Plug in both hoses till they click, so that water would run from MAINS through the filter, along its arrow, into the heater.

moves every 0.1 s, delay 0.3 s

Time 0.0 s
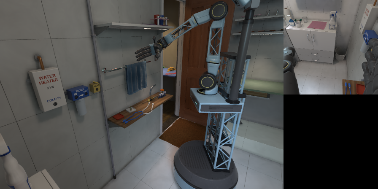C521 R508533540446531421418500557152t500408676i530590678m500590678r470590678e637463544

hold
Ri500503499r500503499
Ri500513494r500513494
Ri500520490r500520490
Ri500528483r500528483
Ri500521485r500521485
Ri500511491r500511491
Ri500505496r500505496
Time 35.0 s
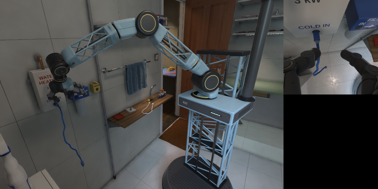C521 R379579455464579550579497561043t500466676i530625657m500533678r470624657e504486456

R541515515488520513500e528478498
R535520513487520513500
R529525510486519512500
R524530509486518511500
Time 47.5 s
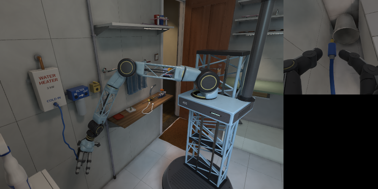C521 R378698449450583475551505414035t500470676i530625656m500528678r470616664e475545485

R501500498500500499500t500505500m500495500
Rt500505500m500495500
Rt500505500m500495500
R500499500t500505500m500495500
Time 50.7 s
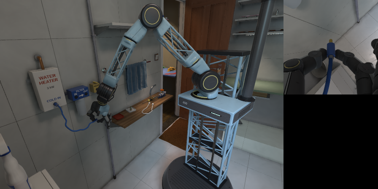C521 R415623471455583534590540519011t500482675i530595677m500516678r470595676e515473467

R498457519520485499500
R492461522520485499500
R487464523519485498500
R483472524516487499500
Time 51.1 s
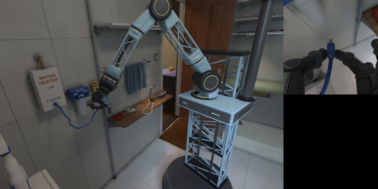C521 R416605477449574544583530547011t500482675i530595677m500516678r470595676e524467466

R482480522512490499500
R486488516509493500500
R491492510506496500500
R496496504503498500500
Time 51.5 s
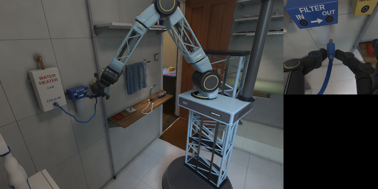C521 R410589488439561551569510571011t500482675i530595677m500516678r470595676e530463467

hold
hold
R500500500
R499501501
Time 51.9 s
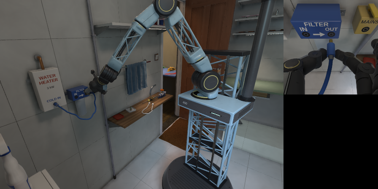C521 R406585492437557552565504576011t500482675i530595677m500516678r470595676e529463468

R496505504
R493509507
R491511509499500501500
R491511509
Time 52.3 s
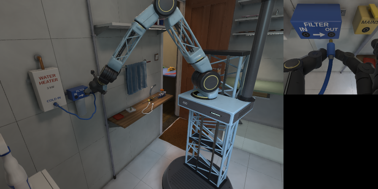C521 R406586492437557552565504576011t500482675i530595677m500516678r470595676e529463468

R493509507
R495507505
hold
hold
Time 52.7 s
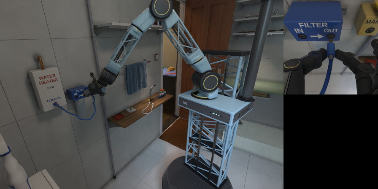C521 R401591496436557552566505575011t500482675i530595677m500516678r470595676e524467469

hold
hold
R498500501500501500500
R496500503
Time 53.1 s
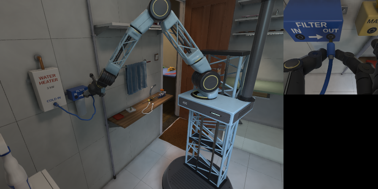C521 R401592497436557552565505575011t500482675i530595677m500516678r470595676e523467469

R495500504
R496500504
R496500504
R495500504
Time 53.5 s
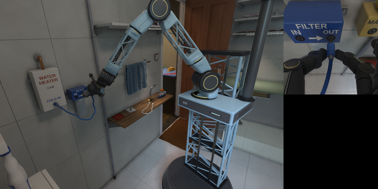C521 R399592498437557552566505575011t500482675i530595677m500516678r470595676e522468469

R495500504
R494499505
R493499507
R493499508
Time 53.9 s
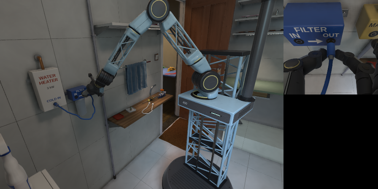C521 R398592499437557552566505575011t500482675i530595677m500516677r470595676e521469470

R494499508
R493499509
hold
hold
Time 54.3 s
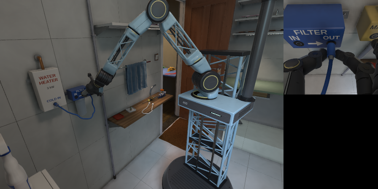C521 R397592500437557552566505575010t500482675i530595677m500516677r470595676e520469470

R493499509
R492499511
R492498512
R491498512
hold
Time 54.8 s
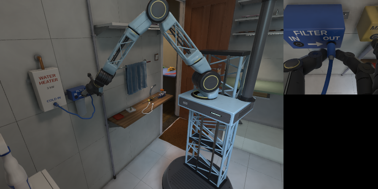C521 R396592500437558552566505575010t500483674i530595677m500516677r470595676e520469470

hold
hold
R497497506
R499497503
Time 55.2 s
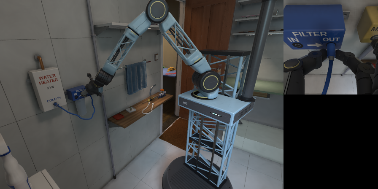C521 R396592501437558552566505575010t500482674i530595677m500516677r470595676e519470471

R500498502
R500498502500500500500
hold
R500498501
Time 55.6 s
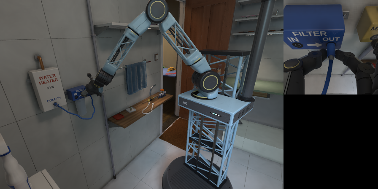C521 R396592500437557552566505575011t500482675i530595677m500516677r470595676e520470470

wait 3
R501498500
R501498501
hold
R501498500
hold
R500500500
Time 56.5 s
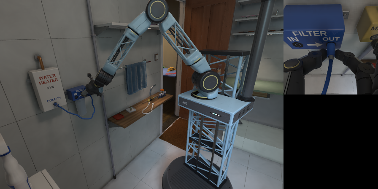C521 R396592500437557552566505575011t500482675i530595677m500516677r470595676e520469470

hold
R501499500
hold
R500500500
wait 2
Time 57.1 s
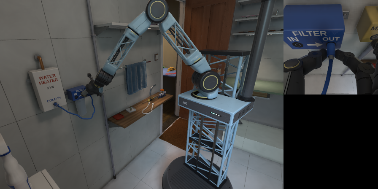C521 R396592500436557552566505575011t500482675i530595677m500516677r470595676e520469470

hold
Rt500517493m500472487
R500499500t500508497m500486495
R501498500t500499500m500499500
Rm500501500
hold
Rt500500499m500500499
Rt500499499m500501499
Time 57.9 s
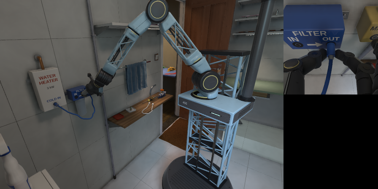C521 R396592500437557552566505575015t500480675i530595677m500518678r470595676e520469470

Rt500495500i500504498m500505500r500504498
Rt500490500i500516491m500510500r500515492
R500500500t500491501i500518489m500508501r500517491
Rt500495501i500518489r500516490
Ri500515489m500501500r500514490
Ri500511491r500512491
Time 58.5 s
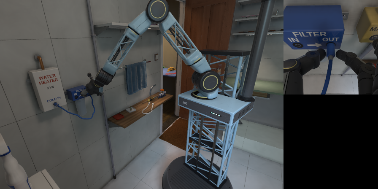C521 R396592500437557552566505575028t500473675i530604672m500525678r470603672e520469470

Rr500509493
Ri500503497r500505496
R501498499
R502496499i500506494
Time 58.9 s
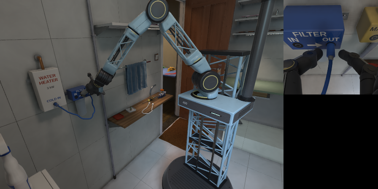C521 R396592501437557552566505575034t500470676i530619662m500527678r470621660e520469470

R504492497r500501499
R506488495
R510483494
R516478495500501500500
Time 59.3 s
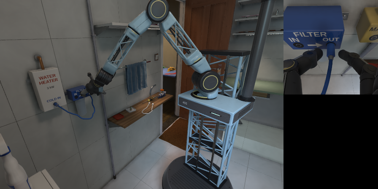C521 R396591500437557552566505575034t500470676i530617663m500527678r470624657e521469470

R528480503499504501500
R541488514497507501500
R549497523496509501500
R550503528496511501500
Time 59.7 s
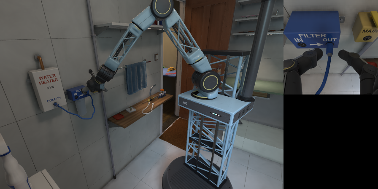C521 R401584498437557552566505575034t500470676i530619662m500527678r470625657e527464470

R549506530496511501500
R548508531495511500500
R548510532494511499500
R547512532494511499500
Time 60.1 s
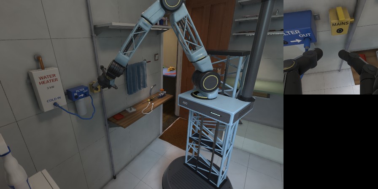C521 R421582507442559556575511566034t500470676i530619662m500527678r470625657e539457472

R545514533494511499500
R544515533493510498500
R543517535492510497500
R541518535492510496500
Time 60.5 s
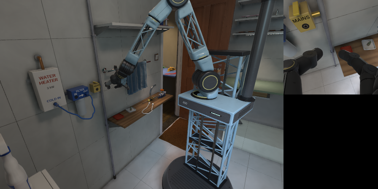C521 R441586521451563560584516552034t500470676i530619662m500527678r470625657e548452475

R539520536493510496500
R538522536493510496500
R537523537493510496500
R536525537494509496500e492505520
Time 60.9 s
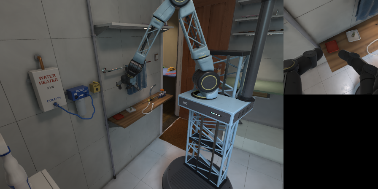C521 R462595538463572558592518536034t500470676i530619662m500527678r470625657e553451481

R535526538495509496500
R533527539495508496500
R531528538496508497500
R531529538498508498500
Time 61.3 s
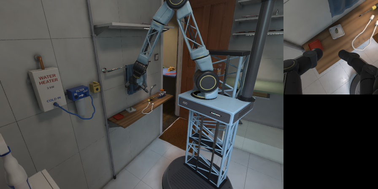C521 R476604552474579556596516523034t500470676i530619662m500527678r470625657e550452487

R531530538500508499500
R531531538501507500500
R528530536502507501500
R526528533503506502500
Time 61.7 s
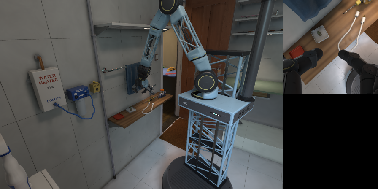C521 R490616569484583554599513510034t500470676i530619662m500527678r470625657e543457497

R525527531504506502500e491521540
R526529532504506503500e487525539
R526532533505506504500e490529545
R527535534506506505500e495534552
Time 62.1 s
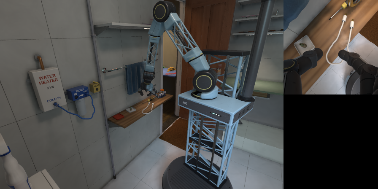C521 R503629585489581557599514500034t500470676i530619662m500527678r470625657e536465514

R526536532506506505500e497537552
R519534522506505505500
R512530514505504504500
R507522507
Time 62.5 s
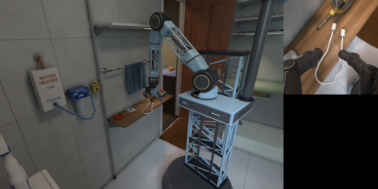C521 R514643600490577564598520492034t500470676i530619662m500527678r470625657e532478534

R504515504501501501500
R502507502
hold
hold
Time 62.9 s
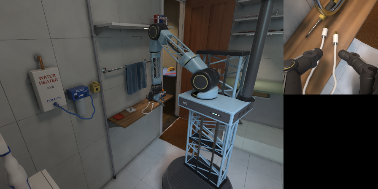C521 R520656607490572569596525488034t500470676i530619662m500527678r470625657e530492549

hold
hold
R501501507t500502500m500498500
R503502516500501500500t500506500m500495500
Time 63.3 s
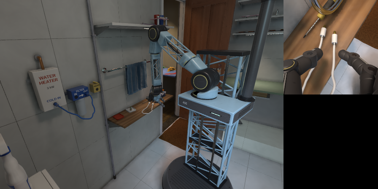C521 R521658608490572569596526487034t500470676i530619662m500527678r470625657e530494551

R505506526t500509500m500492500
R505510530t500511500m500490500
R504515523t500503499i500505495m500496499r500499501
R502517513t500509497i500503497m500487495r500495504
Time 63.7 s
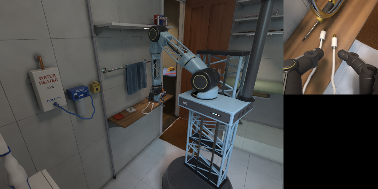C521 R521659613490572569596526486028t500473676i530619662m500524678r470625657e530494552

R501515505t500502500i500506495m500498500r500501500
R500511502t500500501m500501501r500501499
R500507500t500506498i500503497m500492497r500498502
R500502500t500500501i500503497m500502501r500501499
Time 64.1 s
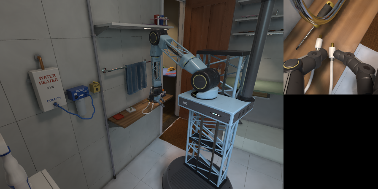C521 R523665622490572569596526486008t500482675i530618663m500513675r470622659e532500559

Rt500501500m500499500r500501499
Rt500507498i500497502m500491497r500497503
R500500500t500499500i500501499m500502501r500501499
R500504500t500505498i500498502m500494498r500497502
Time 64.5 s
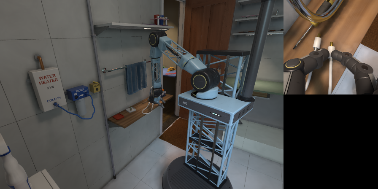C521 R523668622490572569596526487006t500484675i530624658m500513676r470623658e531504561

R501508500t500497502i500503498m500506503r500502498
R501509500r500503497
R500506500500501500500r500503497
R501503499500503500500t500498501r500505496
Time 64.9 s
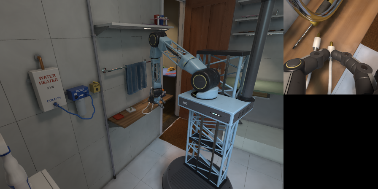C521 R523669622490572569596526486000t500487674i530623659m500509675r470619662e531504561

R502502499500505500500r500503497
R504501497500507501500t500499500r500506495
R505501496500510501500
R506501495500513501500t500501500
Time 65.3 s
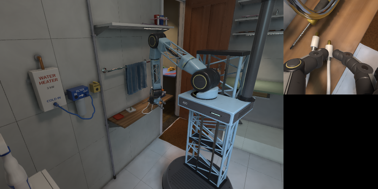C521 R523671622492572569595526484007t500483676i530625657m500514678r470620662e530507562

R506501494500516501500
R507501494501517501500
R507501494501516502500
R506501494501516502500t500502499
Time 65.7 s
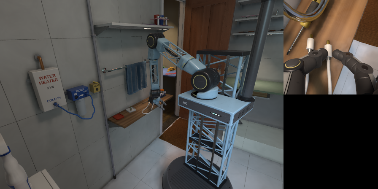C521 R525671620501571570591529469009t500482676i530625657m500514678r470624658e527507559

R506501495501517501500
R505501495501515501500t500503499
R504501495501512501500
R504500497501509500500
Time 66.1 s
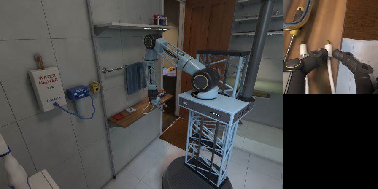C521 R529671618518570569578533446008t500483676i530625657m500514678r470624658e520508554

R502500498500506500500
R501501499500503500500
Rt500501500
hold
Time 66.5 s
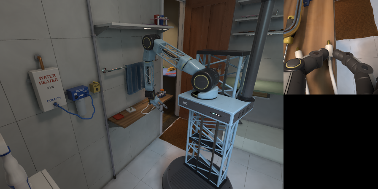C521 R530671616526570567570534437007t500484676i530625657m500514678r470624658e518509552

hold
hold
R500502501500497500500t500499500m500502500
R500504501500493500500t500495500m500506500
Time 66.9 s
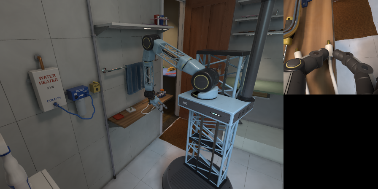C521 R530671616527570566568534436007t500484676i530625657m500514678r470624658e517509552

R500507502500492500500t500492500m500507500
R499508502499493500500t500493499m500505500
R499506501499495500500t500495499
R500502501t500497500
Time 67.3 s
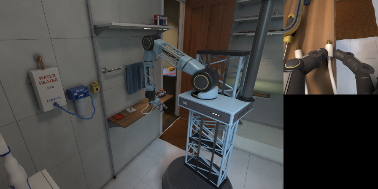C521 R530672617523570568572535440013t500480676i530625657m500517678r470624658e518509553

Rt500499500
R500500500t500502500
hold
hold
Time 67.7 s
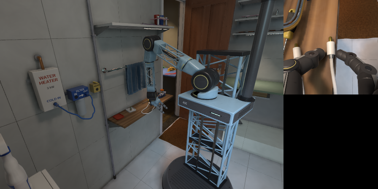C521 R530674617519570569576534444023t500474675i530625657m500521678r470624658e519511555

hold
Rt500501501
R501500500500498500500t500502501m500497500
R502499501500494500500t500504500m500496500
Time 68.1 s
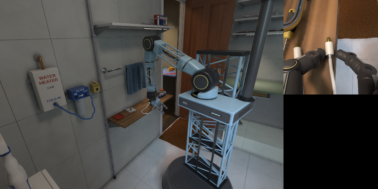C521 R530674617519570569576534444021t500476675i530625657m500521678r470624658e519511555

R503499501500492500500t500505500m500496500
R503499501500492500500t500505500m500495500
R501500500500494500500t500503499m500494498
Rt500510495i500496503m500482492r500497503
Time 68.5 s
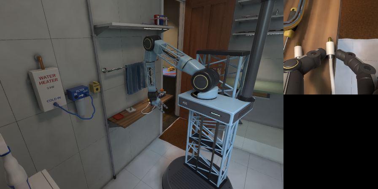C521 R530674618514570570579534450016t500479676i530625657m500519678r470624658e521510557

R500500500t500517492i500492506m500472486r500493506
Rt500519492i500493506m500471486r500491508
Rt500519492i500492506r500492506
Ri500492506r500491506
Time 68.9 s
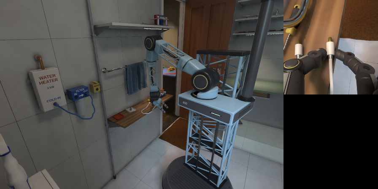C521 R531674618511570571582534454013t500480676i530622659m500517677r470623659e522510558

Ri500492506r500494504
R500494500500499500500i500492505
R500485500i500492505
R500471500502498499500
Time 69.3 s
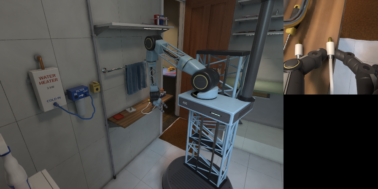C521 R531674618511570571582534454012t500481675i530611668m500516677r470606671e522510558

R499455499505498499500i500494503r500504498
R496443499507497498500
R494438498508496497500i500496502
R491437497510496496500i500495502
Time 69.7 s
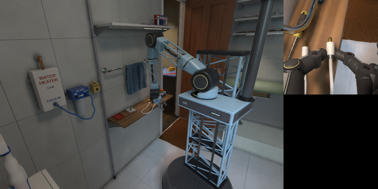C521 R530661618509568573584535457012t500481675i530603673m500516677r470605673e525500552

R489437497511496495500r500499500
R487437497511496494500
R486437497511496494500i500498501r500497502
R486437496511497494500r500495503
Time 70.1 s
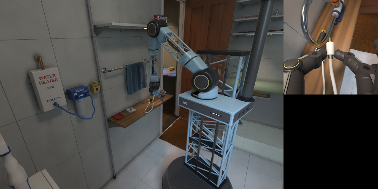C521 R527637617508558581587535466012t500481675i530598675m500516677r470608670e527486540

R485436496511497494500
R485436496510497493500r500498501e521472465
R485437493509498492500r500499500e524473467
R483437488508498491500
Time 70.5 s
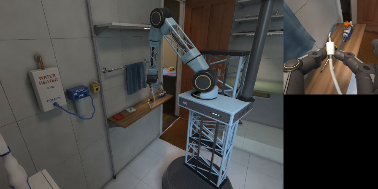C521 R522610615507545589592532477012t500481675i530595676m500516677r470603673e532471522

R481437482508498491500r500498501
R480442475507498491500r500496502
R479449468505498490500
R476459462504497489500
